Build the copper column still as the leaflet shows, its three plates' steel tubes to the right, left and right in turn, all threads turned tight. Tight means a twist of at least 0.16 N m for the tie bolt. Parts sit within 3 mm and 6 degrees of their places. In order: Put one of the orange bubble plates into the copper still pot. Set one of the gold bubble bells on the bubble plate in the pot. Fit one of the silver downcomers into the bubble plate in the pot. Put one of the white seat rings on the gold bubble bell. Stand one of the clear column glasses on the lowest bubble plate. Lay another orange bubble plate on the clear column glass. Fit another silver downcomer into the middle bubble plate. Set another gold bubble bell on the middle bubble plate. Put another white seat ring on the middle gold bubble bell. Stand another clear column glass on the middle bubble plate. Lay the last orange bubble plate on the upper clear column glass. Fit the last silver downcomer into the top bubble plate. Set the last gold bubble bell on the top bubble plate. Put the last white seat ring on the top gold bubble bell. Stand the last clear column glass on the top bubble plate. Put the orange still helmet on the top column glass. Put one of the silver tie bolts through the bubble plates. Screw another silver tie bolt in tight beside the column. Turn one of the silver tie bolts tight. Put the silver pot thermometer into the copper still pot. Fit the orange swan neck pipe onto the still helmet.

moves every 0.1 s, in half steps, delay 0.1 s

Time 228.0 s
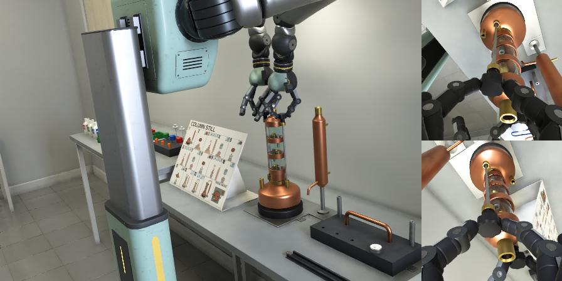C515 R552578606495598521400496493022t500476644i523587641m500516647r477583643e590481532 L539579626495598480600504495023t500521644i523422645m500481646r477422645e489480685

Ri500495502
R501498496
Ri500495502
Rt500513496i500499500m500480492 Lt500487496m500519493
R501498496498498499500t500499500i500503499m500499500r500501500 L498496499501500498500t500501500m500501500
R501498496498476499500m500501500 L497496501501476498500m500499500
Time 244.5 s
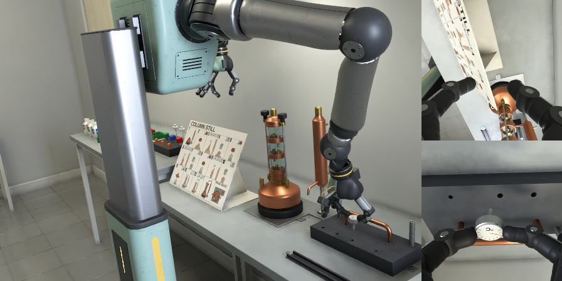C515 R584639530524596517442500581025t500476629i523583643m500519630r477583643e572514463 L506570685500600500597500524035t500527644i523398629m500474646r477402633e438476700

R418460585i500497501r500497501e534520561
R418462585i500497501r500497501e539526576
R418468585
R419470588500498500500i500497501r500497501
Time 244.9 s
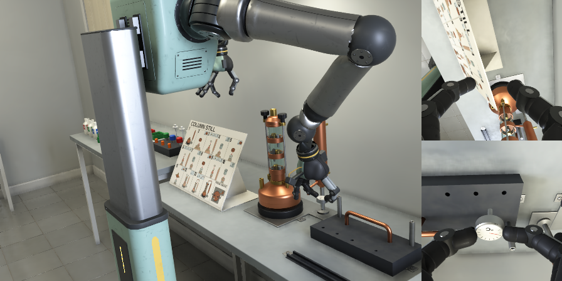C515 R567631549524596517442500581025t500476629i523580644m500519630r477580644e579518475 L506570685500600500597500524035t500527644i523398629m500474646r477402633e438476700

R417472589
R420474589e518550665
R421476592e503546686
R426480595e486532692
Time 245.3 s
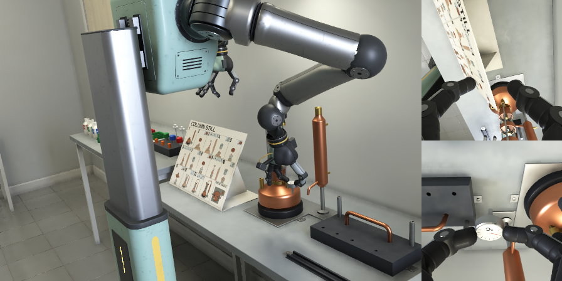C515 R549625570524595518441499580025t500476629i523578645m500519630r477578645e585529504 L506570685500600500597500524035t500527644i523398629m500474646r477402633e438476700

R428484599e474496703
R434486600e464454704
R446492601497500501500e452432679
R458500604497500501500e446434644 L498498496
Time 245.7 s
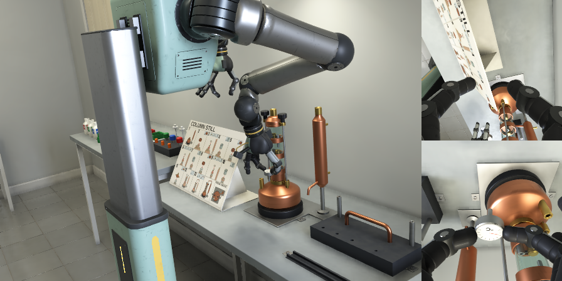C515 R534622592524596518441500581025t500476629i523578645m500519630r477578645e580528547 L506570685500600500597500524035t500527644i523398629m500474646r477402633e438476700

R474506598e451464592
R487510582
R498510558
R505510537
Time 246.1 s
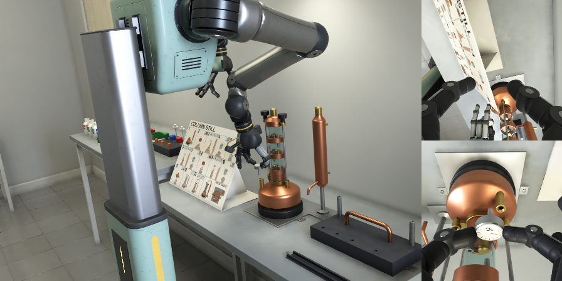C515 R530624613524596516441501581025t500476629i523578645m500519630r477578645e570520569 L505570686500600500597500524035t500527644i523398629m500474646r477402633e438476700

R503504517
R499500504
hold
hold
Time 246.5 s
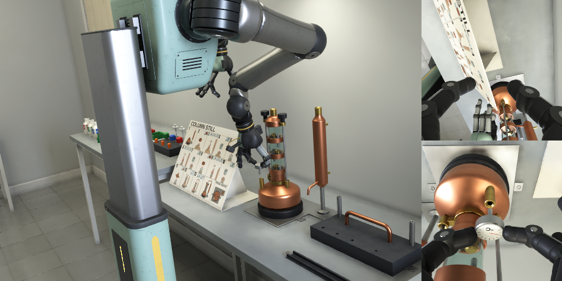C515 R530625617523596517441500581025t500476629i523578645m500519630r477578645e569521571 L506570685500600500597500524035t500527644i523398629m500474646r477402633e438476700

hold
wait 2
R502498494
hold
hold
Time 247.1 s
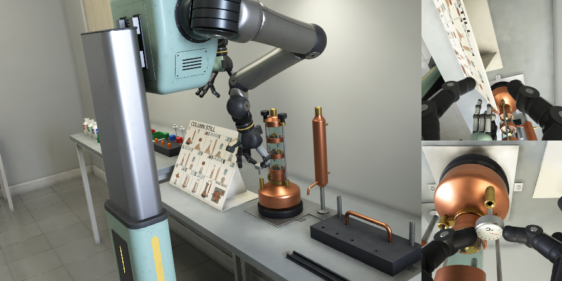C515 R531625616523596517441500581025t500476629i523578645m500519630r477578645e569521570 L506570685500600500597500524035t500527644i523398629m500474646r477402633e438476700

hold
R502510504498500496500
R506520506497500493500
R503522502
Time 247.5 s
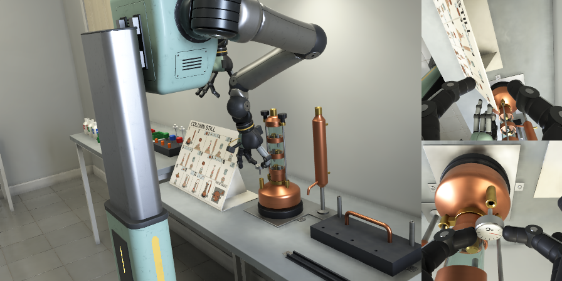C515 R531626617524596516441501581025t500476629i523578645m500519630r477578645e568521571 L506570685500600500597500524035t500527644i523398629m500474646r477402633e438476700

R500518500t500508496m500491497
R499516497
R499516497
R499514497
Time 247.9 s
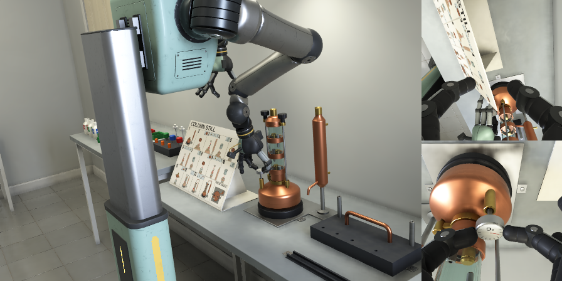C515 R531631617526595515441503581025t500477629i523578645m500519631r477578645e566524572 L506570685500600500597500524035t500527644i523398629m500474646r477402633e438476700

R499514497
R499516497
R499514497
R499508497t500505497
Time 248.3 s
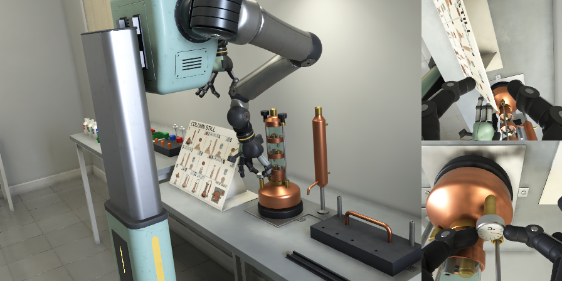C515 R532634617526595515441503581025t500477629i523578645m500520632r477578645e565527572 L506570685500600500597500524035t500527644i523398629m500474646r477402633e438476700

Rt500503498m500494497
Rt500504498m500493497
Rt500505498m500492497
R499498497t500506497m500492497
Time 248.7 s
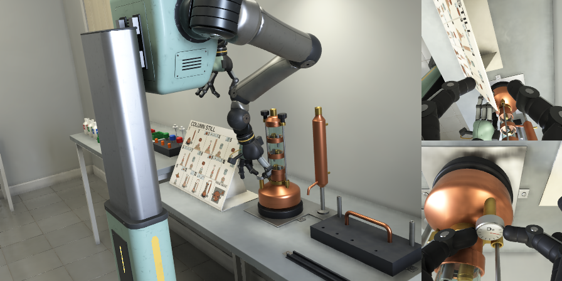C515 R532635617526595516441503581025t500476629i523578645m500519631r477578645e565527571 L506570685500600500597500524035t500527644i523398629m500474646r477402633e438476700

hold
hold
hold
R499500497t500505498m500493497
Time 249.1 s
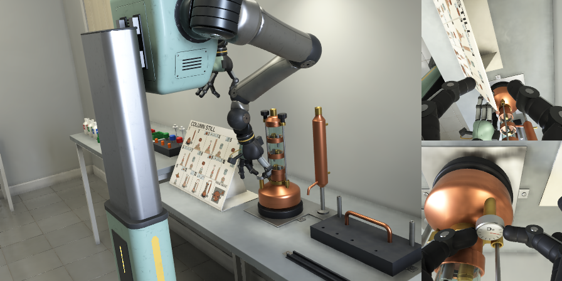C515 R532635617526595516441503581025t500476629i523578645m500519631r477578645e565527571 L506570685500600500597500524035t500527644i523398629m500474646r477402633e438476700

Rt500502499m500497499
Rt500499500m500500501
Rm500501500
Rt500499500
R499498497t500498500m500502500
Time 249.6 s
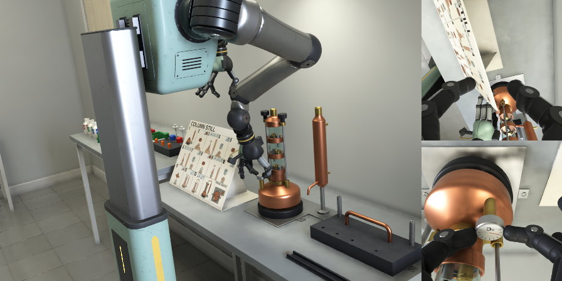C515 R532635618526595516441503581026t500476628i523578645m500519631r477578645e565527571 L506570685500600500597500524035t500527644i523398629m500474646r477402633e438476700

R499484497t500497500m500503500
R501470496t500494500i500506497m500507500r500506497
R499468487t500496501i500513493r500513493
R496472476500498500500i500514492r500514492
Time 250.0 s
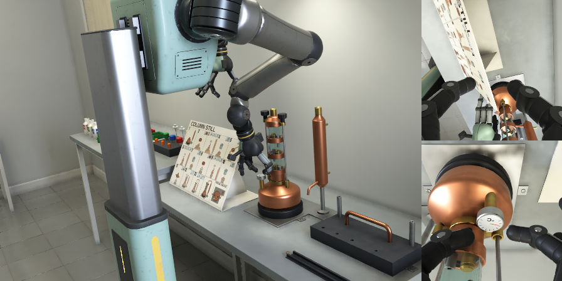C515 R532631617526595516441503581034t500472628i523581643m500524631r477581644e566526571 L506570685500600500597500524035t500527644i523398629m500474646r477402633e438476700

R495476453497494501500i500513491r500513491
R495482427496488502500i500511492r500511492
R498488401489476505500t500501500i500508494r500508494e541484455
R502492384483462508500e549476444
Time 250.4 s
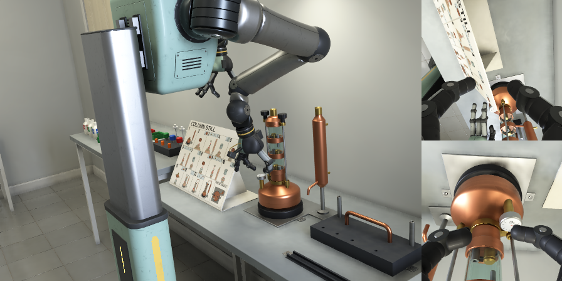C515 R530627605523596515435504576039t500470629i523597633m500527631r477597633e570523567 L506570685500600500597500524035t500527644i523398629m500474646r477402633e438476700

R510496380477452509500i500504497r500504498e551474433
R520500379475446510500r500503498e548472426
R541504386472442506500i500503498r500503498e546486408
R561508399472442503500e540496399
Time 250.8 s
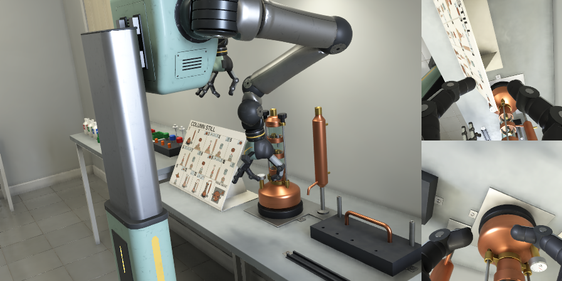C515 R534627579514599505412510546038t500471629i523602630m500527631r477602630e581518553 L506570685500600500597500524035t500527644i523398629m500474646r477402633e438476700

R583514413471442500500e531498401
R596516434473444497500e521492425
R607520446473442494500e512496441
R612522454473440490500e507496464
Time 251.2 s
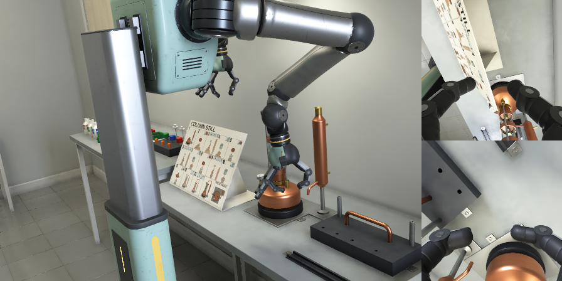C515 R553630562515598490401516501038t500471629i523603629m500527631r477603629e588517533 L506570685500600500597500524035t500527644i523398629m500474646r477402633e438476700

R610522457475442486500e504504469
R611522458477442485500e501516455
R608524456481448485500e497522438
R602524454485458486500e496524423
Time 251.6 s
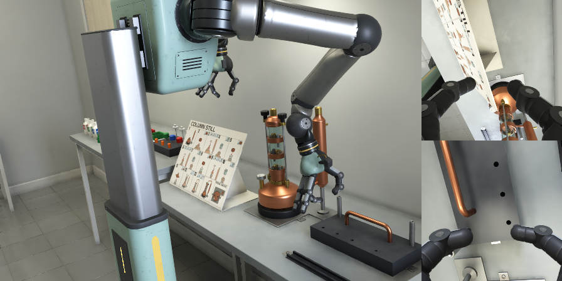C515 R578635552531593482412520457038t500471629i523603629m500527631r477603629e589518523 L506570685500600500597500524035t500527644i523398629m500474646r477402633e438476700

R591522457490472489500e494518425
R574518464496484495500e496502445
R553512477499492497500
R533506486
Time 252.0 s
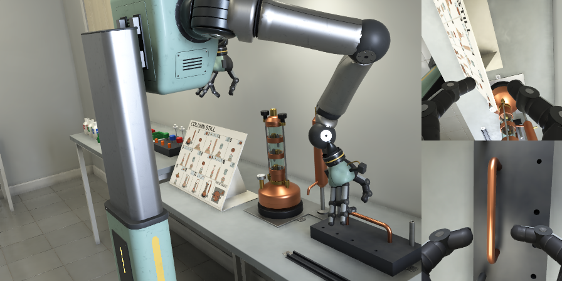C515 R597640543540590482423522440038t500471629i523603629m500527631r477603629e588521508 L506570685500600500597500524035t500527644i523398629m500474646r477402633e438476700

R513502494
hold
R498498499
hold
hold
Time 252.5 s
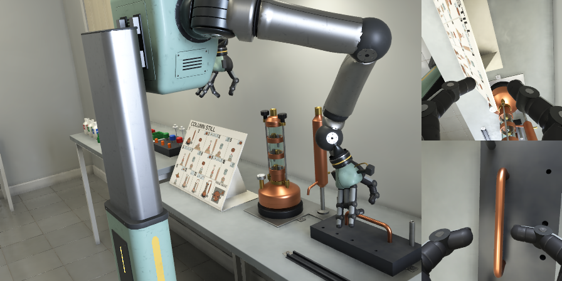C515 R600640542540590482424522439038t500471629i523603629m500527631r477603629e588520506 L506570685500600500597500524035t500527644i523398629m500474646r477402633e438476700

hold
R497500501
R496500502
hold
hold
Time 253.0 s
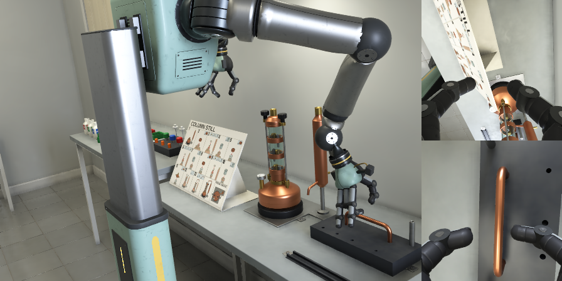C515 R600641542540590483424522439038t500471629i523603629m500527631r477603629e588520506 L506570685500600500597500524035t500527644i523398629m500474646r477402633e438476700

hold
R501510496t500503500m500496500
R502524494500502500500t500505500m500495500e493522496
R502534494m500495500e489532495
R502538494t500504500m500496500e490530501
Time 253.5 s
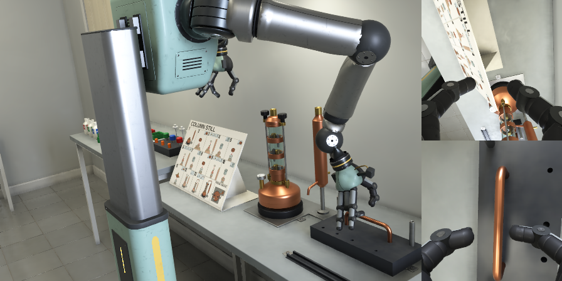C515 R600643542540590482423522440033t500473629i523603629m500524631r477603629e588522506 L506570685500600500597500524035t500527644i523398629m500474646r477402633e438476700

R498530499
R497520498t500503500
Rt500500499i500499501m500496498r500499501
Ri500499500m500499500r500499500
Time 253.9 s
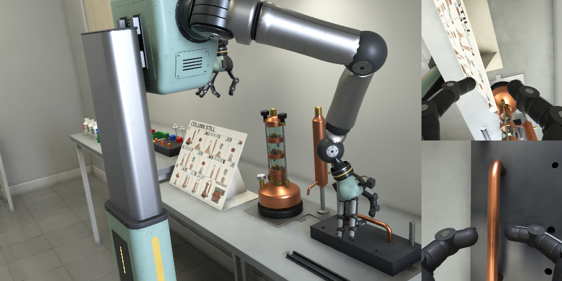C515 R601650542540590482423522440026t500477629i523603629m500521631r477603629e586527506 L506570685500600500597500524035t500527644i523398629m500474646r477402633e438476700

Rt500500499m500498499
Rt500501500i500501499m500501500r500501499
Rm500499500
Rt500505500m500496500
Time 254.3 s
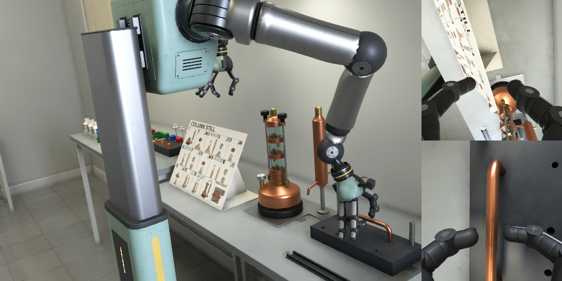C515 R600650541540590482423522440024t500477629i523599632m500519630r477599632e586527506 L506570685500600500597500524035t500527644i523398629m500474646r477402633e438476700

Rt500505500
Rt500505500i500502498m500496500r500502498
Rt500504500m500496500
Rt500503500m500496500
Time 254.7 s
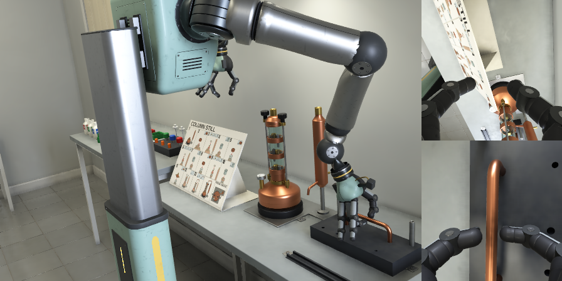C515 R600650541540590482423522440016t500482629i523601631m500515630r477601631e586527506 L506570685500600500597500524035t500527644i523398629m500474646r477402633e438476700

Rt500503500m500496500
Rt500504500m500496501
Rt500499500m500500501
Rt500501499i500502498m500497498r500501499
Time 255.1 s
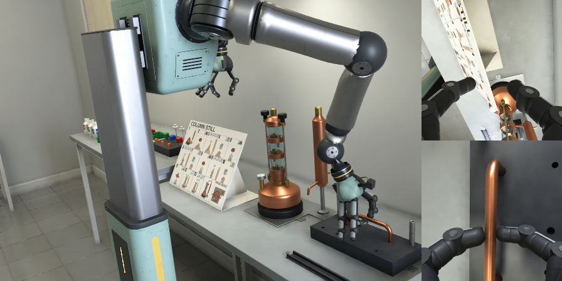C515 R600650541540590482423522440009t500484629i523600631m500512631r477600631e586527506 L506570685500600500597500524035t500527644i523398629m500474646r477402633e438476700

Rt500503497i500499501m500493495r500498501
Rt500506496i500495504m500490494r500495504
R498496499i500493505m500492495r500494505
R498482499t500506497i500493505m500491496r500495503
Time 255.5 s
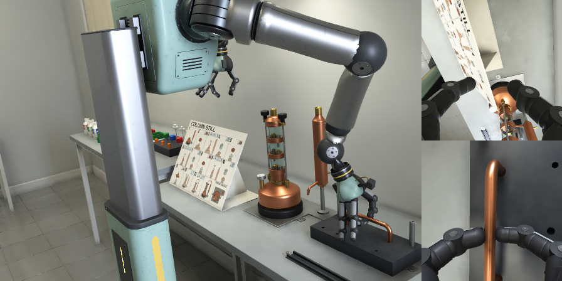C515 R600650541540590482423522440007t500485628i523598633m500510629r477596635e586527506 L506570685500600500597500524035t500527644i523398629m500474646r477402633e438476700

R498466499i500493505r500497502
R499454497i500493504r500498502
R500444500i500493504r500494503
R499434502i500494503m500491495r500496502
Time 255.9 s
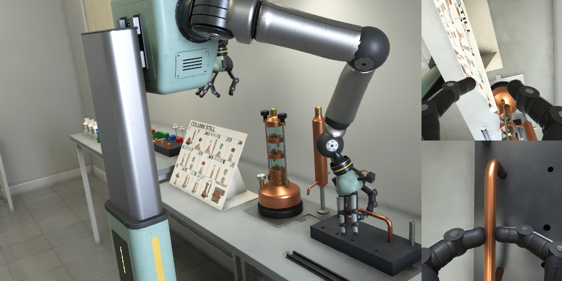C515 R600644541540590482423522440007t500485628i523589640m500510630r477591639e587524503 L506570685500600500597500524035t500527644i523398629m500474646r477402633e438476700

R498422503500498500500i500494503r500499500
R495404511500494500500i500494503
R493390522500488500500e511442498
R491382532498482499500i500496502e516432508
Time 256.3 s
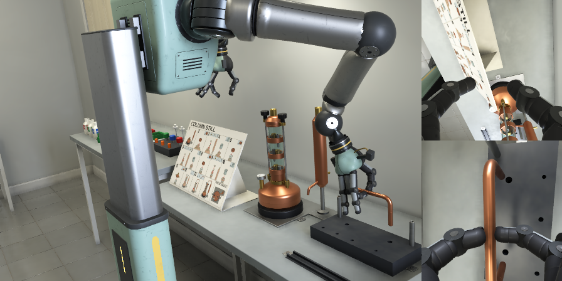C515 R600627543540590484424522438007t500485628i523582643m500510630r477583644e588515499 L506570685500600500597500524035t500527644i523398629m500474646r477402633e438476700

R487380542498478499500e519410529
R483386548498476499500e515396550
R482386557498476499500e508388558
R480390563500476500500e498388558
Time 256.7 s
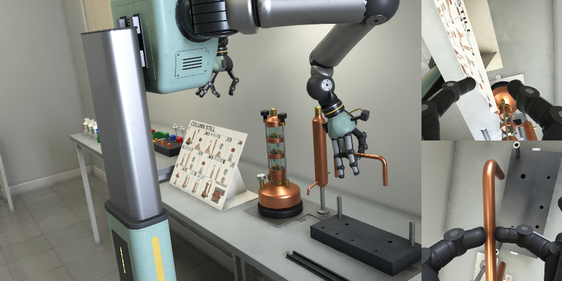C515 R598602552543590490435523427007t500485628i523578645m500510630r477583644e591497504 L506570685500600500597500524035t500527644i523398629m500474646r477402633e438476700

R478392567499476502500e487384561
R475400567497476501500e479392561
R474402572500476500500e469400554
R470402578500476500500e469412544
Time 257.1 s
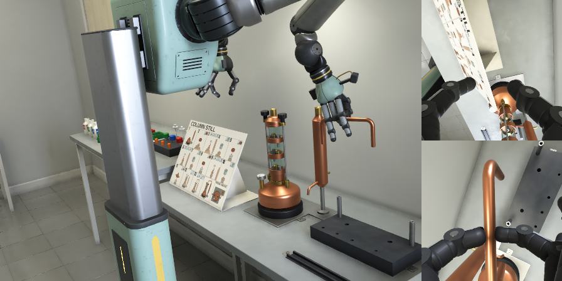C515 R593578567544590498450522416007t500485628i523578645m500510630r477583643e589472516 L506570685500600500597500524035t500527644i523398629m500474646r477402633e438476700

R467410579500476500500e463422545
R460416584500478500500e455422554
R452426588500480500500e456438560
R440444592500486500500e460460576
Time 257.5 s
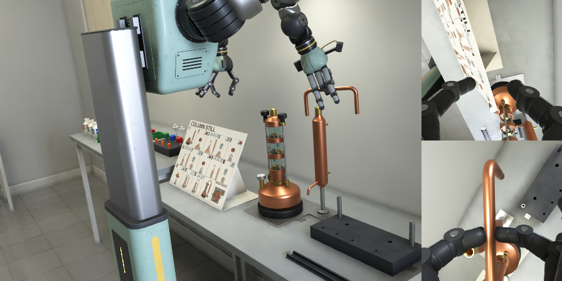C515 R586558585544590506465523409007t500485628i523578645m500510630r477583643e580453527 L506570685500600500597500524035t500527644i523398629m500474646r477402633e438476700

R433470588500492500500e447460592
R434492579e445470595
R442508560e460496579
R456512538e478510555
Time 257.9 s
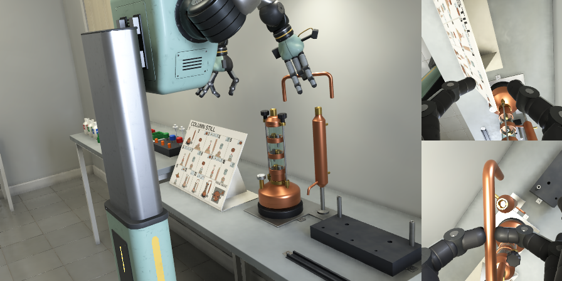C515 R572551605543590509473522406007t500485628i523578645m500510630r477583643e569444546 L506570685500600500597500524035t500527644i523398629m500474646r477402633e438476700

R471510522e489510536
R486504507e495506518
R495502497502500501500e499502504
hold
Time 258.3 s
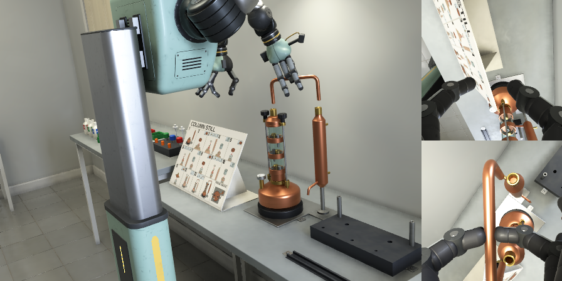C515 R565553612543590509472522407007t500485628i523578645m500510630r477583643e565445555 L506570685500600500597500524035t500527644i523398629m500474646r477402633e438476700

R499498497
R498498496
R496506488499504502500
R494514480499510504500
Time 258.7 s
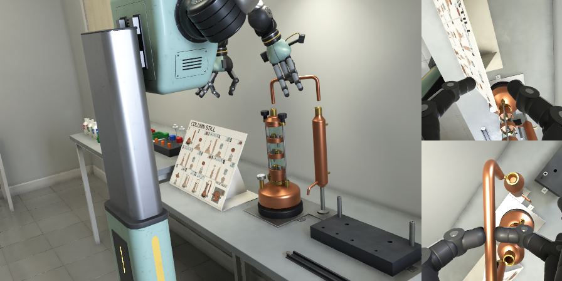C515 R565553612543590509472523407007t500485628i523578645m500510630r477583643e565445555 L506570685500600500597500524035t500527644i523398629m500474646r477402633e438476700

R495518482501508503500
R498516489500504500500
R499516494500502500500
R498516496
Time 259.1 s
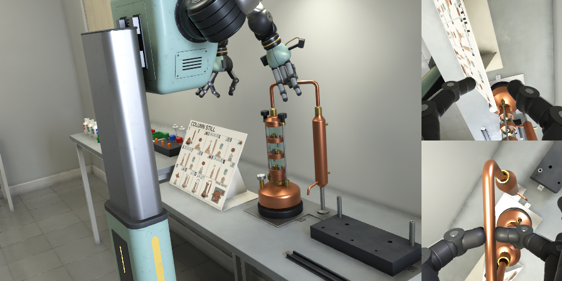C515 R564557609542591507467522408007t500485628i523578645m500510630r477583643e566447556 L506570685500600500597500524035t500527644i523398629m500474646r477402633e438476700

R497516498
R499516497
R499516497
R499514494
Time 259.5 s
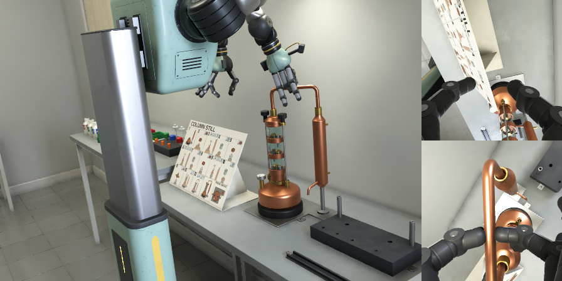C515 R564561609542591506467522408007t500485628i523578645m500510630r477583643e567450558 L506570685500600500597500524035t500527644i523398629m500474646r477402633e438476700

Rt500505498m500490494
R499500497
hold
hold
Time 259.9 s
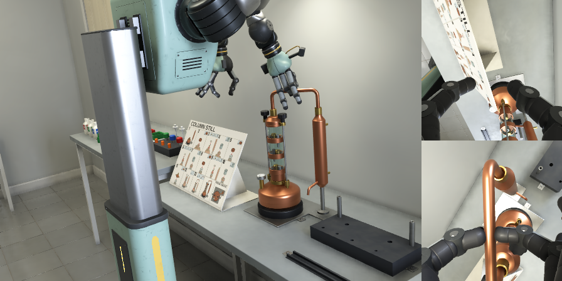C515 R564563609542591507467522408007t500485628i523578645m500510630r477583643e567451559 L506570685500600500597500524035t500527644i523398629m500474646r477402633e438476700

hold
hold
R499498494
R500498493
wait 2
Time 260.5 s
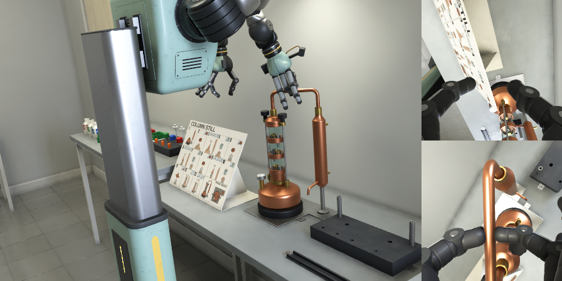C515 R564563609542591506467522408007t500485629i523578645m500510630r477583643e567451558 L506570685500600500597500524035t500527644i523398629m500474646r477402633e438476700

hold
R499500497t500503499m500495497r500503498
Rt500500501m500499500r500501500
Rt500499500m500501500
hold
Rt500499499m500501499
R499496497t500498500i500502499m500501500
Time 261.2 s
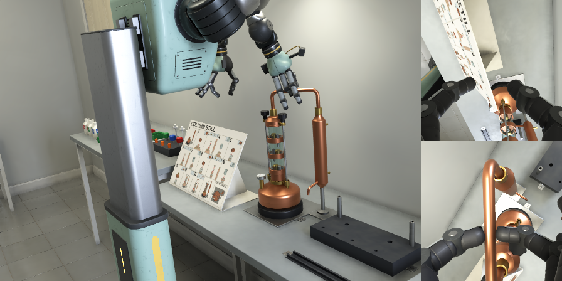C515 R564563609542591506467522408010t500484629i523578645m500511630r477584643e567451558 L506570685500600500597500524035t500527644i523398629m500474646r477402633e438476700

R499484497t500494500i500506497m500507500r500504497
R501470496t500492500i500514492m500510500r500511493
R504462491t500495500i500516491m500507500r500514490
R511462483t500499500i500515490
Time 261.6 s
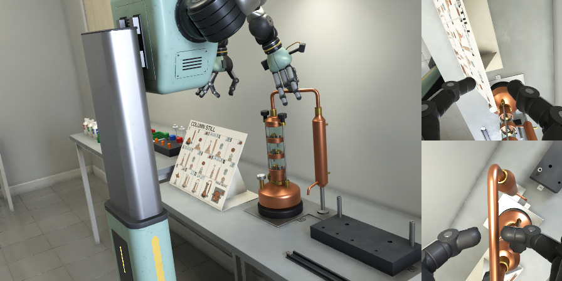C515 R565559608542591506467522408022t500478629i523587641m500518630r477590639e567449557 L506570685500600500597500524035t500527644i523398629m500474646r477402633e438476700

R531468468499500504500i500511491r500509493
R550476449498500511500i500505496r500506495e534490415
R568486430498498518500i500502498e544500385
R573498414497498522500i500503497r500502498e548516369
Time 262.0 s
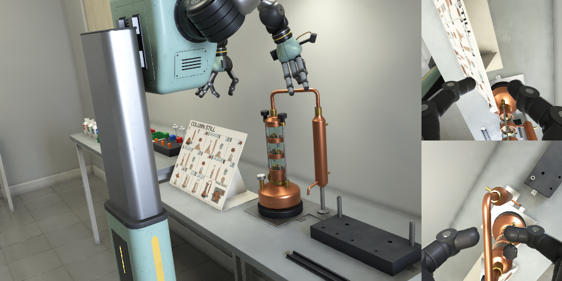C515 R572553601537593506466519408024t500478629i523598634m500520630r477601631e571446544 L505570685500600500597500524035t500527644i523398629m500474646r477402633e438476700

R569510402495498526500i500504496e543530365
R562520397495498526500e533538373
R550528399495496526500i500503497r500502498e526550383
R545534395495496526500r500503497e523568388
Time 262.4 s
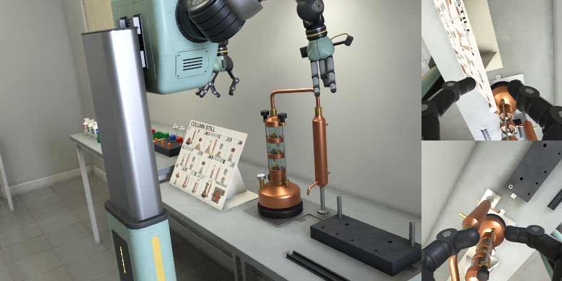C515 R587556579518598504465510407024t500478629i523601630m500520630r477600631e580451515 L506570685500600500597500524035t500527644i523398629m500474646r477402633e438476700

R536540397495498523500
R530542400497500519500
R518536414497500512500
R512530431498498506500r500504497
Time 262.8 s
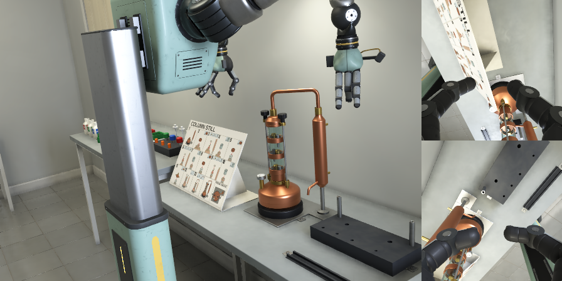C515 R595565557501600501465502406024t500478629i523602629m500520630r477600631e582464491 L506570685500600500597500524035t500527644i523398629m500474646r477402633e438476700

R507522449
R503514466r500502498e497530472
R498504484e500522488
hold
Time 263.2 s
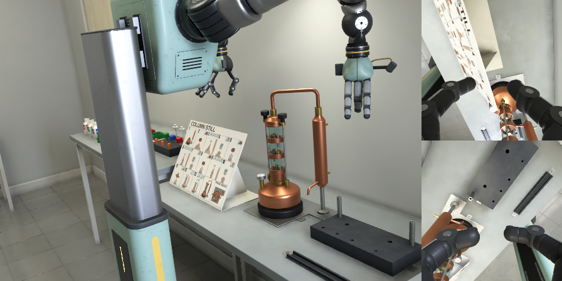C515 R596570547500600501466500406024t500478629i523602629m500520630r477603629e581471480 L506570685500600500597500524035t500527644i523398629m500474646r477402633e438476700

hold
R498498499
hold
hold
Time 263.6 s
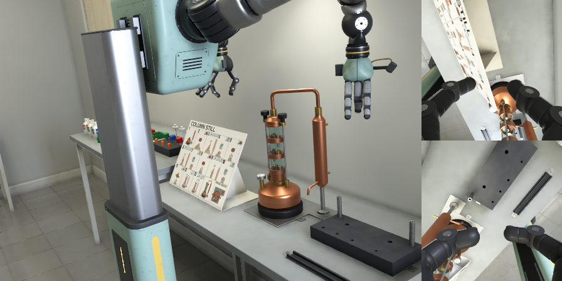C515 R596570547500600500466500406024t500478629i523602629m500520630r477603629e581472480 L506570685500600500597500524035t500527644i523398629m500474646r477402633e438476700

hold
hold
hold
hold
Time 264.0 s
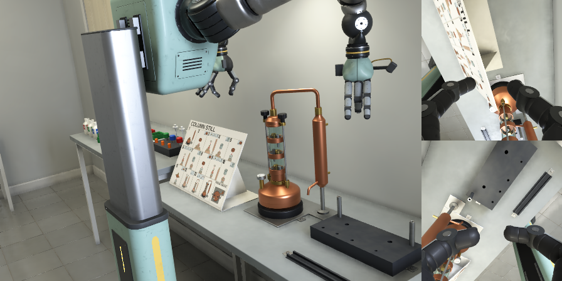C515 R596570547500600500466500406024t500478629i523602629m500520630r477603629e580472480 L506570685500600500597500524035t500527644i523398629m500474646r477402633e438476700

hold
hold
hold
hold
